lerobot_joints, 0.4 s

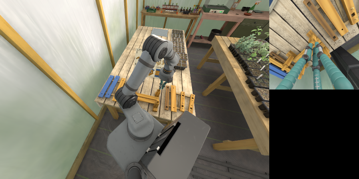R joints 15 82 31 105 -14 52 130, 166 -404 177, -1 -1 -100, -87 -50 1, 13. Torso joints 786. Base. Camera -9 118 832, 41 -42 -81, -72 -70 0
{"j1.pos": 15.0, "j2.pos": 81.8, "j3.pos": 30.8, "j4.pos": 104.6, "j5.pos": -14.3, "j6.pos": 51.5, "j7.pos": 130.4, "grip.pos": 10, "t1.pos": 785.7, "forward.pos": 0.0, "left.pos": 0.0, "turn_left.pos": 0.0}

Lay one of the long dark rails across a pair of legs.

{"j1.pos": 23.5, "j2.pos": 79.1, "j3.pos": 38.1, "j4.pos": 96.9, "j5.pos": -14.5, "j6.pos": 52.0, "j7.pos": 124.6, "grip.pos": 49, "t1.pos": 786.2, "forward.pos": -0.2, "left.pos": -0.1, "turn_left.pos": 0.0}
